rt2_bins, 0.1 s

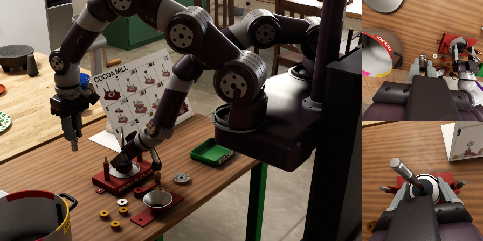R 532 133 936, 70 5 -71, 7 -100 0, 74. L 514 336 1117, 0 0 -100, -2 -100 0, 20. Base. Camera -499 1088 1786, 57 -69 -45, -77 -64 0

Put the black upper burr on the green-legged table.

0 128 128 128 128 128 128 54 128 128 128 128 128 128 223 128 128 128
